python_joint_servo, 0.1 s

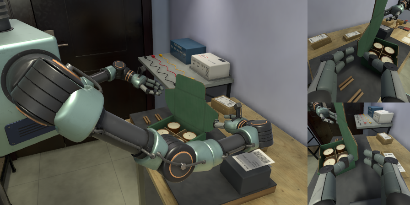R joints 40 16 47 81 -76 2, 694 -193 234, 39 85 -36, 91 -41 1, 24, tips 0 -21 145, 12 20 146, -12 20 147. L joints 33 15 59 78 -72 12, 685 182 231, 44 -81 -38, -88 -48 2, 22, tips 0 20 145, 12 -19 146, -12 -19 146. Torso joints 920. Base. Camera -39 -684 772, 55 69 -47, 77 -64 -3
right.servo_j([0.695, 0.280, 0.828, 1.412, -1.332, 0.043])
right.gripper.move(0.024)
right.move_thumb(0.000, -0.021, 0.145)
right.move_index(0.012, 0.020, 0.146)
right.move_middle(-0.012, 0.020, 0.147)
left.servo_j([0.584, 0.267, 1.025, 1.366, -1.264, 0.214])
left.gripper.move(0.022)
left.move_thumb(0.000, 0.020, 0.145)
left.move_index(0.012, -0.019, 0.146)
left.move_middle(-0.012, -0.019, 0.146)
torso.move(0.920)
base.move(0.000, 0.000, 0.000)

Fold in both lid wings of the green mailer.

right.servo_j([0.704, 0.278, 0.807, 1.430, -1.317, 0.042])
left.servo_j([0.681, 0.262, 0.851, 1.418, -1.297, 0.075])
left.gripper.move(0.023)
left.move_thumb(0.000, 0.021, 0.145)
left.move_index(0.012, -0.020, 0.146)
left.move_middle(-0.012, -0.020, 0.146)
